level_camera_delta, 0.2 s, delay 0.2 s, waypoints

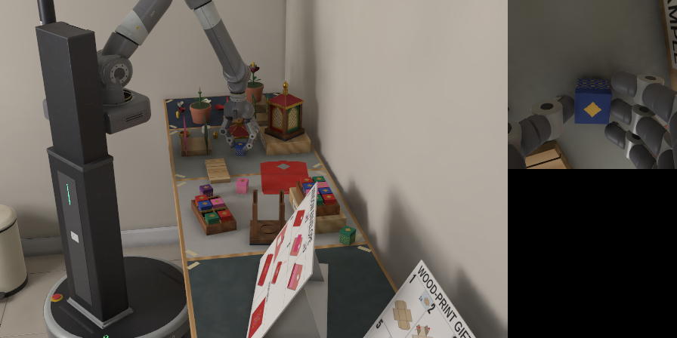R -54 1038 2299, 3 100 -1, 98 -3 -21, 33, tips 0 -29 176, 30 27 178, 0 27 178, -30 25 178. Base. Camera 1087, 0 45 89, 100 0 0

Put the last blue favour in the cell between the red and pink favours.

R500498500501499500484t500505498i500498499m500496500r500497499 B500500500
